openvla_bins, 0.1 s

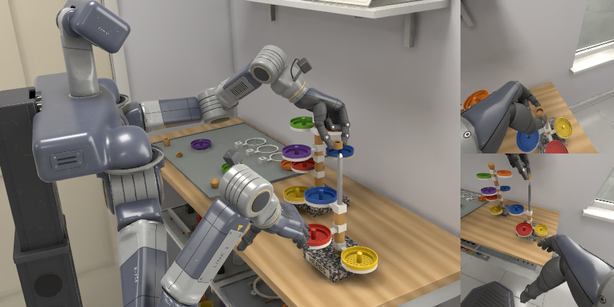R 77 171 1061, -22 67 71, 90 -14 41, 96, tips 15 -12 123, 21 106 124, 4 106 125, -13 107 122, -28 104 102. L 247 -29 1230, 25 97 -6, -90 21 -38, 11, tips 15 -27 125, 15 -63 126, 7 -44 68, -10 -42 60, -22 -41 54. Base. Camera 1631, -7 -93 -37

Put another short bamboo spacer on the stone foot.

128 128 128 128 128 128 255 128 128 128 128 128 128 128 128 128 128 128 128 128 128 128 129 129 127 128 128 128 0 128 128 128 128 128 128 128 128 128 128 128 128 128 128 128 128 128 128
